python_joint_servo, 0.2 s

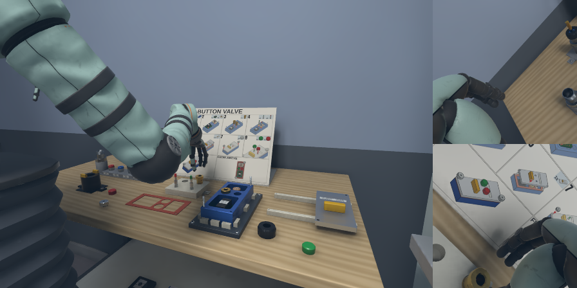R joints 26 22 -19 88 38 -83 49, 537 -211 84, -1 0 -100, 100 1 -1, 38, tips 13 14 104, 18 65 106, 3 64 105. L joints 30 92 -22 122 93 -77 66, 429 362 328, 0 0 -100, -100 0 0, 81, tips 13 10 103, 18 -89 104, 3 -90 105. Torso joints 400. Base. Camera -129 -592 321, 89 41 -21, 41 -91 -3
right.servo_j([0.454, 0.385, -0.328, 1.528, 0.669, -1.446, 0.852])
right.gripper.move(0.038)
right.move_thumb(0.013, 0.014, 0.104)
right.move_index(0.018, 0.065, 0.106)
right.move_middle(0.003, 0.064, 0.105)
left.servo_j([0.525, 1.604, -0.385, 2.123, 1.624, -1.344, 1.158])
left.gripper.move(0.081)
left.move_thumb(0.013, 0.010, 0.103)
left.move_index(0.018, -0.089, 0.104)
left.move_middle(0.003, -0.090, 0.105)
torso.move(0.400)
base.move(0.000, 0.000, 0.000)

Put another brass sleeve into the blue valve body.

right.servo_j([0.449, 0.387, -0.329, 1.525, 0.664, -1.431, 0.846])
right.move_thumb(0.013, 0.013, 0.104)
right.move_index(0.018, 0.064, 0.106)
right.move_middle(0.003, 0.064, 0.106)
left.servo_j([0.526, 1.603, -0.386, 2.121, 1.624, -1.344, 1.157])
